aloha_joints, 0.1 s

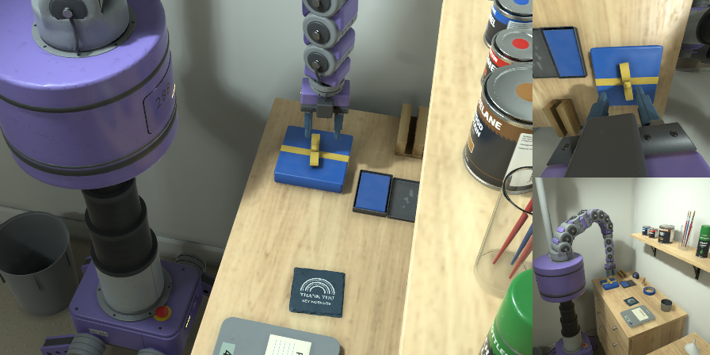R joints -16 22 -5 27 43 2 63, 448 147 110, 0 0 -100, -99 -17 0, 50. Torso joints 369. Camera 604 -936 1212, -16 63 -76, 97 25 0
[-0.274, 0.390, -0.093, 0.473, 0.750, 0.033, 1.095, 0.53, 0.369]

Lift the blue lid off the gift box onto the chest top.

[-0.309, 0.409, -0.040, 0.468, 0.736, 0.015, 1.063, 0.53, 0.369]
